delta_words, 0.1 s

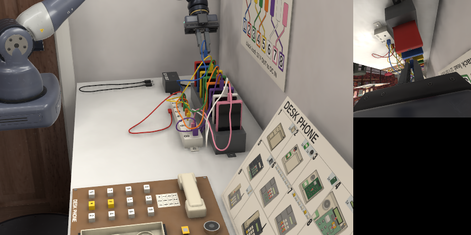R 89 539 1601, 12 71 -69, 99 0 16, 11. Base. Camera 1535, 0 44 90, 100 1 0

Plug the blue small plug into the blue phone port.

R right 1 down 1 near 5 close 11 B500500500
